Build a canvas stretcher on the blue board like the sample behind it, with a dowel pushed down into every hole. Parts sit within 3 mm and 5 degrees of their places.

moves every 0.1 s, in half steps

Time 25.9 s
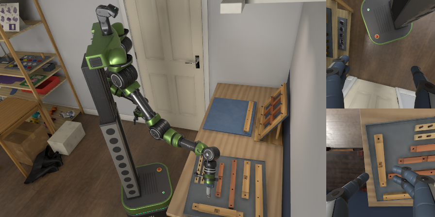C537 R526801448500600500528500596048t500467645i512532646m488532646e463742518 L407845658507600498403507523126t500575645i512426647m488426647e351740673

hold
R497506501e500508500 L499508502e500508500
R497518501e500520500 L499520502e500520500
R497534501e500536500 L497536501e500536500
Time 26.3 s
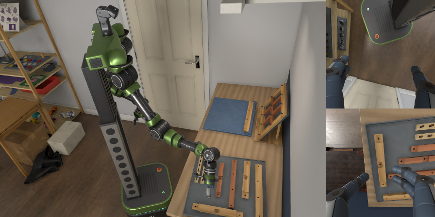C537 R526803448500600500528500596048t500467645i512532646m488532646e463743518 L407848658507600499403507523126t500575645i512426647m488426647e351741673

R499548502e500546500 L497550501e502548501
R499560502e500550500 L497562501e504556500
R499558502e500552500 L499560502e504556500
R497556501e500552500 L499558502e503554499
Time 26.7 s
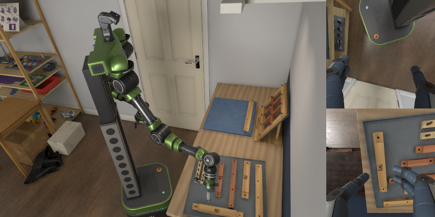C537 R527814448500600500528500596048t500467645i512532646m488532646e463751518 L407858658507600498403507523126t500575645i512426647m488426647e352750673

R497550501e500552500 L499554502e501552498
R497550501e500552500 L497552501e500552500
R497548501e500552500 L497550501e500552500
R499546502e500552500 L497548501e499550502
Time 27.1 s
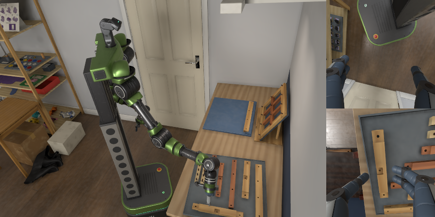C537 R526823448500600500528500596048t500467645i512532646m488532646e463760518 L407867658507600498403507523126t500575645i512426647m488426647e352759673

R499546502e500552500 L499550502e500550500
R499548502e500552500 L499550502e500552500
R497550501e500552500 L500552500e500552500
R497546501e500552500 L500548500e499550502
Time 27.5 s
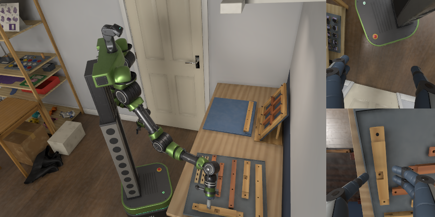C537 R526832448500600500528500596048t500467645i512532646m488532646e463769518 L407876658507600498403507523126t500575645i512426647m488426647e352768673

R497536501e500552500 L497538501e495548502
R499522502e500538500 L497524501e493532501
hold
hold
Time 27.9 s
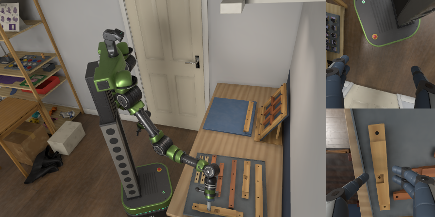C537 R527835448500600500528500596048t500467645i512532646m488532646e463777518 L407880658507600498403507523126t500575645i512426647m488426647e351774673

hold
hold
R497502501i500499500m500499500
R496518503t500502500i500498500m500498500
R496536503t500508499i500494499m500494499
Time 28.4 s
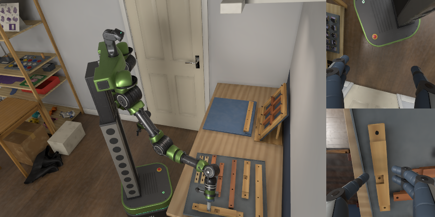C537 R526837448500600500528500596046t500468645i512531646m488531646e463776518 L407880658507600498403507523126t500575645i512426647m488426647e351774673

R496550503t500501500i500500501m500500501
R499552502i500501500m500501500
R499546502t500496501
R499538502i500501500m500501500
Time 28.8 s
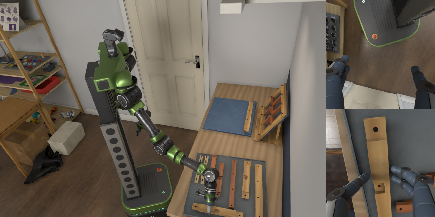C537 R526846448500600500528500596045t500468645i512531646m488531646e464776517 L407880658507600498403507523126t500575645i512426647m488426647e351774673

R496522503
R496510503
hold
L499500502
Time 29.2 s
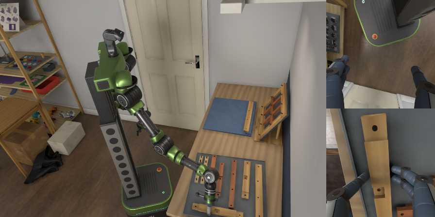C537 R526848448500600500528500596046t500467646i512531647m488531647e464776517 L407880658507600498403507523126t500575645i512426647m488426647e351774673

hold
hold
Rt500504500i500496500m500496500
Rt500505500i500495500m500495500
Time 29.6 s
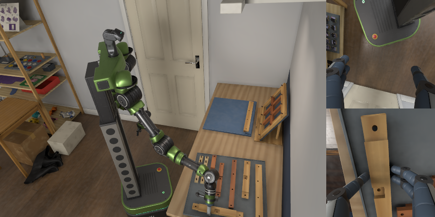C537 R526849448500600500528500596043t500469646i512529647m488529647e464776517 L407880658507600498403507523126t500575645i512426647m488426647e351774673

Rt500505500i500495500m500495500
Rt500505500i500495500m500495500
Rt500501500i500495500m500495500
Rt500506498i500496499m500496499
Rt500513496i500492498m500492498
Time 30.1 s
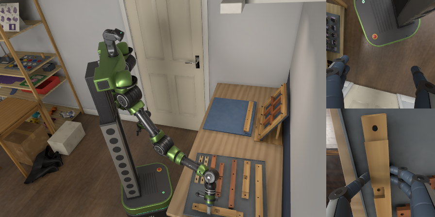C537 R526848448500600500528500596036t500472646i512526647m488526647e464776517 L407880658507600498403507523126t500575645i512426647m488426647e351774673

Rt500518494i500489496m500489496
R499494502i500488496m500488496
R499478502i500487496m500487496
R501456503
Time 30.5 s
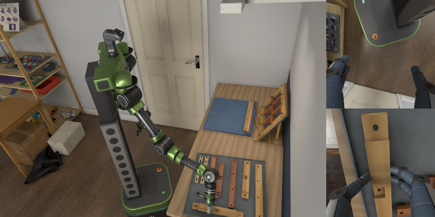C537 R526847448500600500528500596034t500474645i512526646m488526646e464776517 L407880658507600498403507523126t500575645i512426647m488426647e351774673

R505430507500508500500
R515416514500520500500
R531432528500540500500
R543460544499558502500
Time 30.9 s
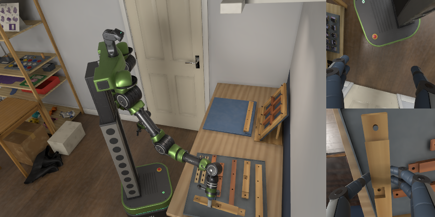C537 R530835451500600500542500591034t500474645i512526646m488526646e466775518 L407880658507600498403507523126t500575645i512426647m488426647e351774673

R548486552499570502500
R550494556499574502500
R545496558500576500500
R540496560501574498500
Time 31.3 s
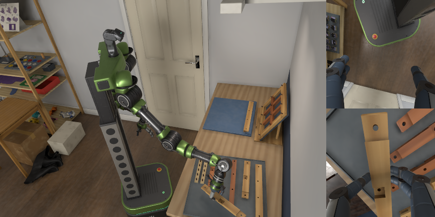C537 R539834461500600500577500564034t500474645i512526646m488526646e477766516 L407880658507600498403507523126t500575645i512426647m488426647e351774673

R530496557508570488500
R524496556511566477500
R516498550517558461500
R510498547518552451500
